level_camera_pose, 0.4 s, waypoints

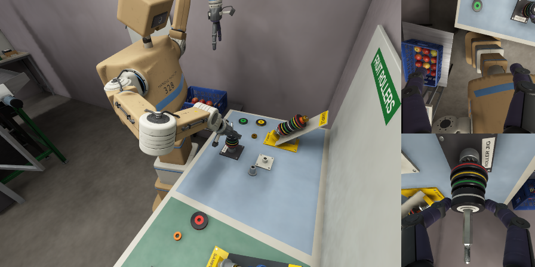R 85 588 663, 40 78 49, -78 0 63, 49, tips 0 -33 146, 0 32 147. L 55 256 992, 0 100 0, -25 0 -97, 126, tips 0 75 146, 0 -74 147. Base. Camera 704, -7 65 76, 99 11 0
R521647416540578549422500563049t500500500i500500500 L514564498500600500475500403126t500500500i500500500 B500500500

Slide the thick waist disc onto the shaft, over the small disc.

R518641412539578548423500564062t500494500i500507500
